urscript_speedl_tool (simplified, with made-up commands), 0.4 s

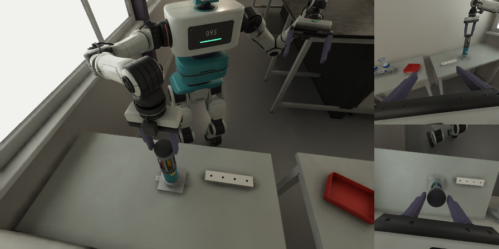R -90 446 272, 0 100 0, 98 0 -21, 69. L 467 374 651, -35 42 -84, -93 -2 37, 128. Base. Camera 1487, -3 78 63, 100 4 0

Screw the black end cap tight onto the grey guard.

right: speedl(in_tool([0.000, 0.000, 0.000, 0.00, 0.00, -1.45]), a=5)
right: rq_move(164)
left: speedl(in_tool([0.000, 0.000, 0.000, 0.00, 0.00, 0.00]), a=5)
left: rq_move(0)
set_base([0.000, 0.000, 0.000])
